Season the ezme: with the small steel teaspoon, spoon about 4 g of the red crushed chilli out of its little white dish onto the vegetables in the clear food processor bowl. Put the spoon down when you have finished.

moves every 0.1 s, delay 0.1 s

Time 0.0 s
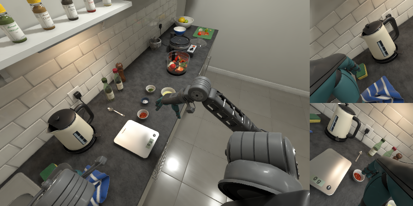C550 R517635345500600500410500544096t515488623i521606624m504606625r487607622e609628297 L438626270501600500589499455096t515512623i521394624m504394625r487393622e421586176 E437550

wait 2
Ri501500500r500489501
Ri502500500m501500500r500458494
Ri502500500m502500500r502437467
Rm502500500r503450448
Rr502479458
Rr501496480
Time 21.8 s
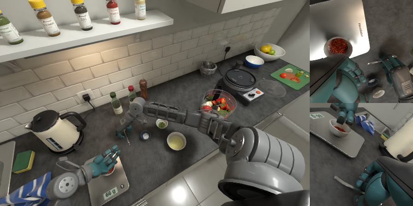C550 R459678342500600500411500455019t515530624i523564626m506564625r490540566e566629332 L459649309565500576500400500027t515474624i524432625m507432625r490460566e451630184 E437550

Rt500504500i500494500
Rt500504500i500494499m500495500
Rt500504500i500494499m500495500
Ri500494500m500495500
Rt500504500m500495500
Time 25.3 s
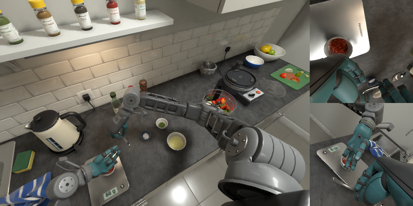C550 R461651327500600500427500432003t516536624i523554626m507554626r490541559e563623338 L459649309565500576500400500027t515474624i524432625m507432625r490460566e451630184 E437550

hold
hold
L501501502501501501500
L502503504503502502500
L505506508505504503500
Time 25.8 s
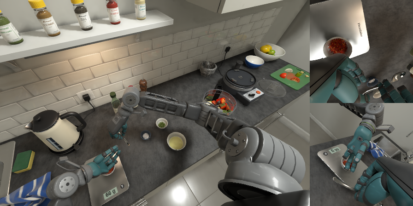C550 R461651326500600500427499432003t516536624i523554626m507554626r490541559e563623338 L460650310566500575501400498027t515474624i524432625m507432625r490460566e451631185 E437550

Rt500506498i500497499 L507508511506505503500
L508508513506505504500
L509508513506504504500
L509506512504503503500
L510503511502502502500
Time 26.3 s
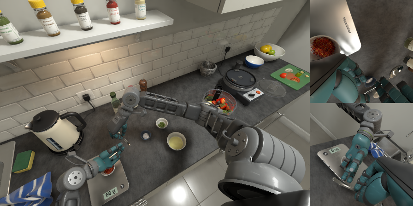C550 R461651326500600500427499432002t515536624i524554626m507554626r490541559e563623338 L464653316572497569507401488027t515474624i524432625m507432625r490460566e455631190 E437550

L509500509501501501500
L508500507
L505500505
L503500504
L501500502
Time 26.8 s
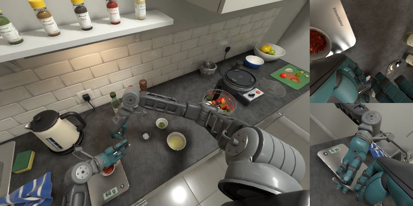C550 R461651326500600500427499432002t515536624i524554626m507554626r490541559e563623338 L468653319573496568507401487027t515474624i524432625m507432625r490460566e456631193 E437550

hold
hold
Lt500495500i500504500m500505500
L501500501
Lt500495500i500504500m500505500
Lt500495500i500504500m500505500
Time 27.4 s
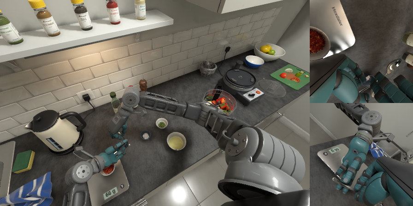C550 R461651326500600499427499432002t515536624i524554626m507554626r490541559e563623338 L468653320573497568507401487019t515470625i524436625m507436625r490460566e456631194 E437550

Lt500495500i500504500m500505500
Lt500495500i500504500m500505500
Lt500495500i500504500m500505500
Lt500495500i500504500m500505500
Lt500495500i500504500m500505500
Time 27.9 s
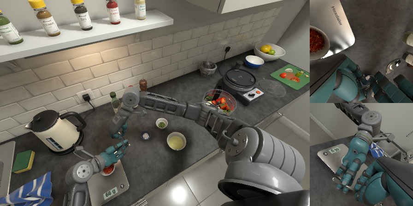C550 R461651326500600500427499432002t515536624i524554626m507554626r490541559e563623338 L468653320573497568507401487007t515464625i524441625m507443625r490460566e456631194 E437550

Lt500495500i500505500m500505500
Lt500500499i500505500m500501499
Lt500500499i500505500
Lt500493498i499500499m499504498
Lt501487496i499501498m499506498r500500497
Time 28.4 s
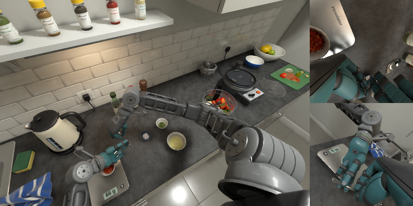C550 R461651326500600500427499432002t515536624i524554626m507554626r490541559e563623338 L468653320573497568508401487001t515462625i524447626m507446625r490460566e456631194 E437550

Lt501486496i499502498m499506498
Li499503499r500500497
Lm500507497r500500497
hold
Lr500500497
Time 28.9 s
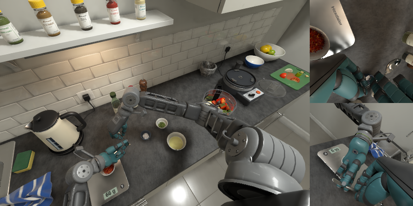C550 R461651326500600500427499432003t515536624i524554626m507554626r490541559e563623338 L468653320573497568508401487000t515460625i523446625m507447626r490460562e456631194 E437550

Rt502506499
Lt501489496r500499497
hold
Rt501505498i499498499m499498498
Rt500502500i500499500m500499500 Lr500499498
Rt500499500i500501500m500501500
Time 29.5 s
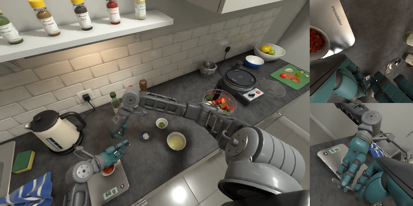C550 R461651326500600500427499432003t516536625i524554626m506554625r490541559e563623338 L468653320573497568508401487000t515460625i523446625m507447626r490459558e456631194 E437550

Rt500497500i500503500m500503500
Rt500495500i500506500m500505500
Rt500487500i500516500m500515500r500499503
Rt500490500i500513500r500499505
Rr500499505
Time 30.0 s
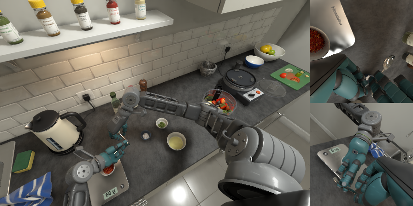C550 R461650326500600500427499432023t516527625i524565626m506565626r490541561e563623338 L468653320573497568507401487000t516460625i524445625m507448625r490458556e456631194 E437550

Rr500500504
Rt499500500
hold
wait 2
Lt499490497i499505498m499506497r500499500
hold
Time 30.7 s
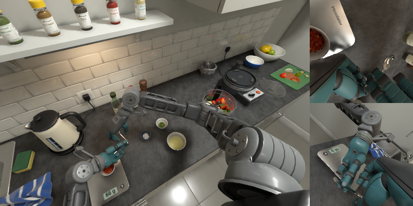C550 R461651326500600500427499432031t515524625i524570626m506570626r490540566e563623338 L468653320573497568507401487000t516460625i524445625m507448625r490458556e456631194 E437550

R501498500
R500494500
R500490500
R500486500
R503482501501501500500
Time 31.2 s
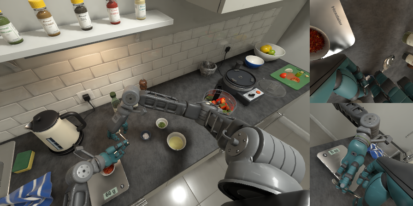C550 R461647326500600500427499432031t515524625i524570626m506570626r490540566e562622339 L468653320573497568507401487000t515460625i523445625m507448625r490457556e456631194 E437550

R507479503501503500500
R514478507500505500500e512493504
R522480511499507499500e521492503
R532484515499510499500e534489502
R539487519500513500500e545488498
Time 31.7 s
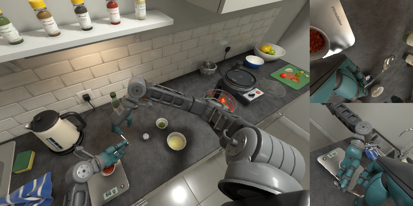C550 R470636331500600500420500440031t515524625i524570626m506570626r490540566e572618341 L468653320573497568508401487000t515460625i523445625m507448625r490457556e456631194 E437550

R544491520500516500500e550492490
R546495521500518500500e548500480
R547499521500520500500e544509470
R549502522500521499500e539515462 Le497498499
R550503522500521499500
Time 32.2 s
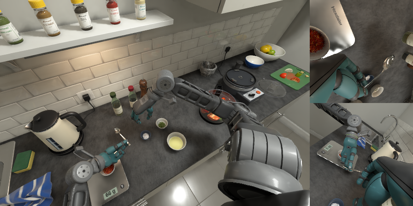C550 R494634342499600500405499470031t515524625i524570626m506570626r490540566e596620329 L468653320573497568507401487000t515460625i523445625m506448625r490457556e456630194 E437550

R548503521500521499500
R542503519500518499500
R534502515500515499500
R523501511500511500500
R515502507500507499500
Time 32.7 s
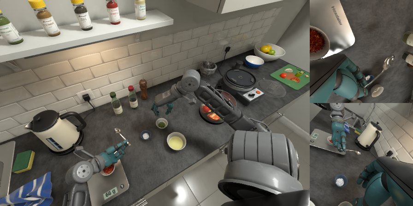C550 R513635350500600500400500498031t515524625i524570626m506570626r490540566e606625314 L468653320573497568507401487000t515460625i523445625m506448625r490457556e456630194 E437550

R507501503 Lt498489496i500504499m499507496
R502500501
R500500500500500500500
hold
L500500499
L499498496499500499500
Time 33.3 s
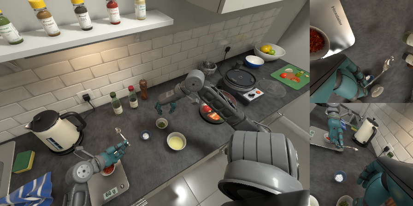C550 R516635352500600500400500502031t515524625i524570626m506570626r490540566e607625310 L468653320573497568507401487000t515460625i524445626m506449625r490457556e456630194 E437550

L499496492497500498500
L498493486493499495500
L497490480491499493500
L496487473488499491500
L496485468486499490500
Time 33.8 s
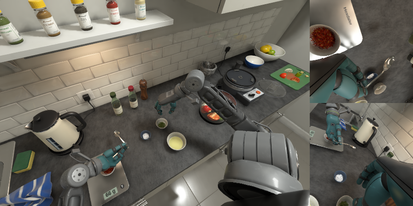C550 R516635352500600500400500502031t515524625i524570626m506570626r490540566e607625310 L467651314572498569501400496000t515460625i524445626m506449625r490457556e453630190 E437550

L495484466484499489500
L494484465484499488500
L494486468484499488500
L494489471485499488500
L494492476486499487500
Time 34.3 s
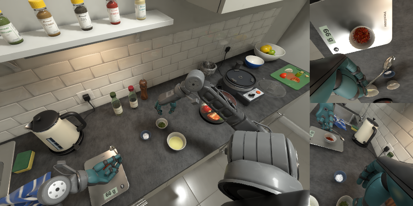C550 R516635352500600500400500502031t515524625i524570626m506570626r490540566e607626310 L464643295570504571479406525000t515460625i524445626m506449625r490457556e447628179 E437550

L493495480487498487500
L492499484487498487500
L492501487488498488500
L493502490490498489500
L494502492492499491500
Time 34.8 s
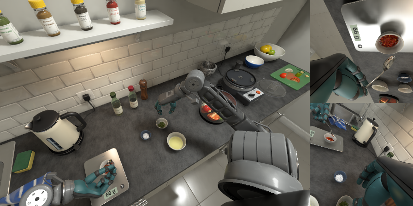C550 R516635352500600500400500502031t515524625i524570626m506570626r490540566e607626310 L460642286568505573458421545000t515460625i524445626m506449625r490457556e446628177 E437550

L496501494495499494500
L498500497497500496500
hold
L500500500t499490497i498505498
hold
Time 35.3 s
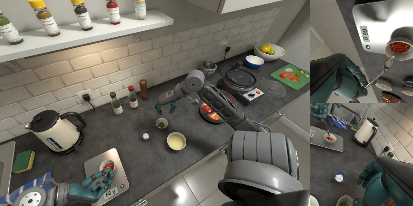C550 R516635352500600500400500502031t515524625i524570626m506570626r490540566e607625310 L459642284568504573451428550000t515460625i524445626m506449625r490457556e446628177 E437550

hold
L499505499500496497500
L499509499500493495500
L499511498500495496500
L499510500500498498500
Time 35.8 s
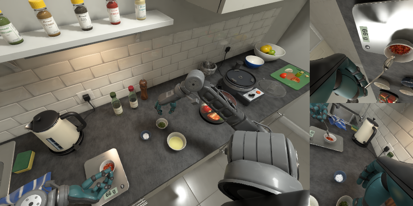C550 R516635352500600500400500502031t515524625i524570626m506570626r490540566e607626310 L459644284565502576446430547000t515460625i523446625m506449625r490457556e447629175 E437550

L498511500
L500512500
L501511499
L501509500
L501508498502500503500
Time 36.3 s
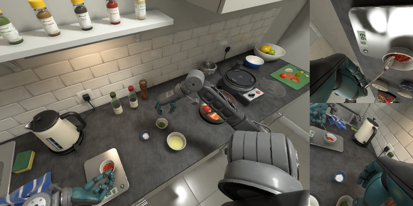C550 R516635352500600500400500502031t515524625i524570626m506570626r490540566e607625310 L458650283563501577444431546000t515460625i523446625m506449625r490457556e449631175 E437550

L503508497505500506500
L505508496508500509500e501503486
L506510495509500511500
L506510495511500512500
L505511495511500512500
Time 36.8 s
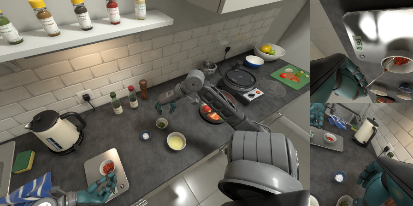C550 R516635352500600500400500502031t515524625i524570626m506570626r490540566e607625310 L460654282563500577455419537000t515461625i523446625m506449625r490457556e451633168 E437550

L504511496511501512500
L503511497510500512500
L502510498510500511500
L501509499508500509500
L499507501507500507500
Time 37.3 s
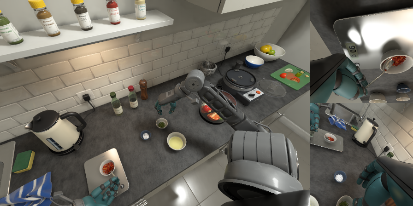C550 R516635352500600500400500502031t515524625i524570626m506570626r490540566e607625310 L462660280564499577473406521000t515461625i523446625m506449625r490457556e454636161 E437550

L498505502505500506500
L498505502504500505500
L497504502503500504500
L497503502503500503500
L498501502503500504500
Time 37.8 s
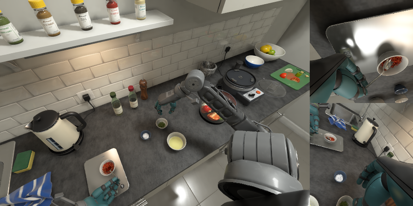C550 R516635352500600500400500502031t515524625i524570626m506570626r490540566e607625310 L461662281564498577482402513000t515461625i523446625m506449625r490457556e455636160 E437550

L499501502503500504500
L499501501504500504500
L499500501504499503500
L499500500504500504500
L500500500504500504500
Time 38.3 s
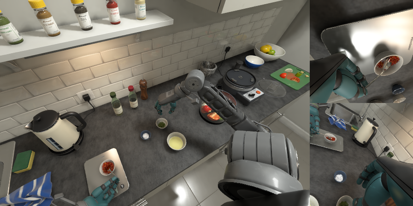C550 R516635352500600500400500502031t515524625i524570626m506570626r490540566e607625310 L460663282564498577489401506000t515461625i523446625m506449625r490457556e456637159 E437550

L500499500504500505500
L501498499504500505500
L501498499505500505500
L501498499505500506500
L502497499505500506500
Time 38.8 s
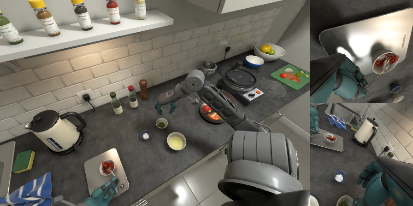C550 R516635352500600500400500502031t515524625i524570626m506570626r490540566e607625310 L461662281564497577498400498000t515461625i523446625m506449625r490457556e457637156 E437550

L502496499506500507500
L502496499507500507500
L502496498507500508500
L502495498507500508500
L502495498507500508500
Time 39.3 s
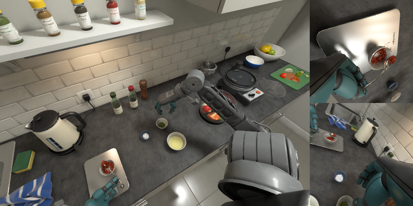C550 R516635352500600500400500502031t515524625i524570626m506570626r490540566e607625310 L462660281564497576511401487000t515461625i523446625m506449625r490457556e459638152 E437550

L501496499507500507500
L502496499507500507500
L501496499506500506500
L501498499504500504500
hold
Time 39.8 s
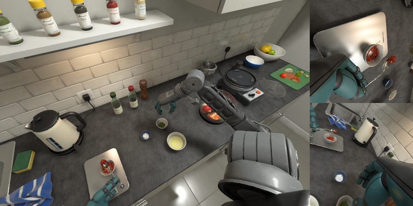C550 R516635352500600500400500502031t515524625i524570626m506570626r490540566e607625310 L462658280565497576523406476000t515461625i523446625m506449625r490457556e461639149 E437550

L500500500
hold
hold
hold
R500499500 L500500500501500501500
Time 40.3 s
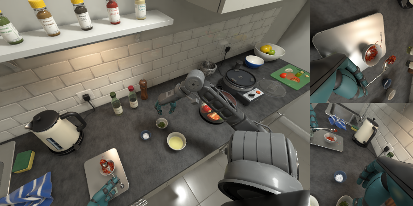C550 R516635352500600500400500502031t515524625i524570626m506570626r490540566e607625310 L462658280565496576524406475000t515461625i523446625m506449625r490457556e461639148 E437550

R501496499 L500500500503500503500
R502493498 L500500500505500505500
R503491498 L500500500508500507500
R504488498 L500500500510500509500
R504486497 L500500500510500510500
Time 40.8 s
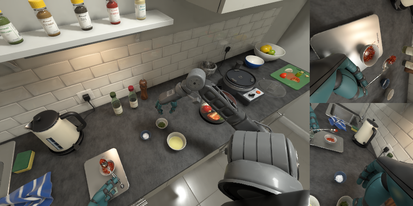C550 R517632351500600500400500502031t515524625i524570626m506570626r490540566e607625311 L462658280565495576532411467000t515461625i523446625m506449625r490457556e464639146 E437550

R504486497 L500498500510500510500
R504486497 L500496500509500509500
R505486497 L501491499506500505500
R504486497 L501485498502500501500
R503487498 L501479498497500496500e491494498
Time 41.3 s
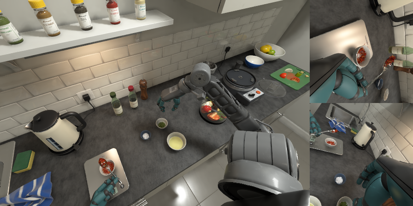C550 R519624349500600500400500502031t515524625i524570626m506570626r490540566e607624313 L463655280566493575543422455000t515461625i523446625m506449625r490457556e466640144 E437550

R503489498 L502474498494500493500
R502492498 L503473498493500492500
R502495499 L503476498493500492500
L502482498495500494500
L501488499497500496500t498489496i500504499m500505497
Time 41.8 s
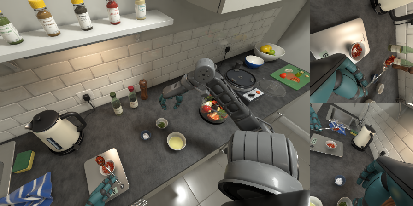C550 R521620349500600500400500502031t515524625i524570626m506570626r490540566e607623314 L464643279565493576533413464000t515461625i523446625m506449625r490457556e460637144 E437550

L501494499
L500497500500501500500
hold
hold
hold
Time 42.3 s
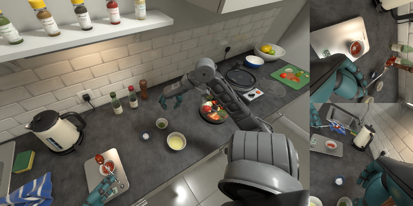C550 R521620349500600500400500502031t515524625i524570626m506570626r490540566e607623314 L464640278565493575531412465000t515460625i524446626m507448625r490457556e460636145 E437550

hold
hold
hold
hold
B499499499
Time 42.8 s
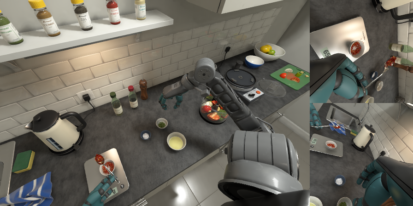C550 R521620349500600500400500502031t515524625i524570626m506570626r490540566e607623314 L464640278565493575531412465000t515460625i524446626m507448625r490457556e460637145 E437550

B495494493
B489484485
B483474475
B477465467
B472457460
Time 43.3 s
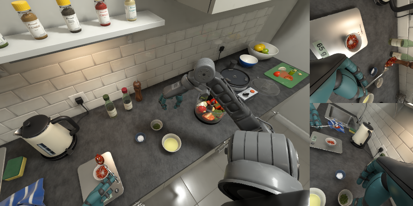C550 R524616347500600500400500505031t515524625i524570626m506570626r490540566e612619310 L465636279568493573530412464000t515460625i524446626m507448625r490457556e457633148 E437550

B469449455
B468443451
Lt499490497i499504498m499506497 B469440448
B471439447
B474439448
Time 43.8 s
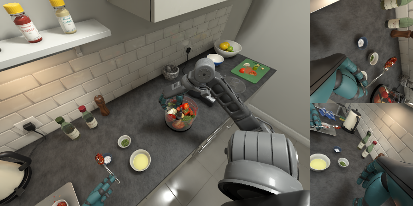C550 R523621348500600500400500504031t515524625i524570626m506570626r490540566e608624311 L464641279567493574530412464000t515460625i524446626m507448625r490457556e457637146 E437550

L500500500 B478441451
B482446456
R499500499 B486454462
B490462469
B494472477
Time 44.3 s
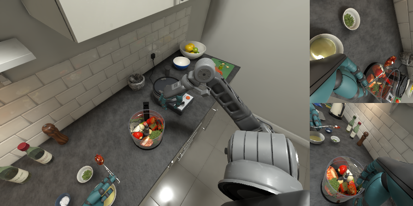C550 R525620350500600500400500506031t515524625i524570626m506570626r490540566e611624312 L465640282568493573530412464000t515460625i524446625m506448625r490457556e456637151 E437550

B497483486
hold
hold
hold
hold
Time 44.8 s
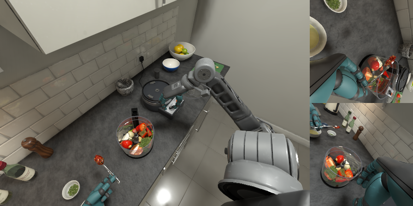C550 R521621346500600500400500501031t515524625i524570626m506570626r490540566e607624312 L465641276565493576532412465000t515460625i524446625m506448625r490457556e461637142 E437550

hold
hold
L501500502500502500500
L504499505499504499500
L507499510498508499500t500489496
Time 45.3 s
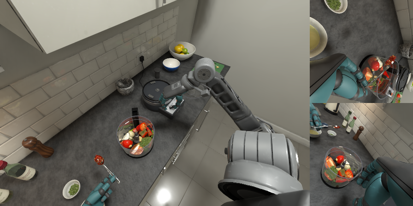C550 R521621346500600500400500502031t515524625i524570626m506570626r490540566e608624312 L465641277566494574531412465000t515460625i524446625m506448625r490457556e461637144 E437550

L509499515498511499500
L511499519497514498500
L514498522497516497500
L516498523497517497500
L516498523496518498500
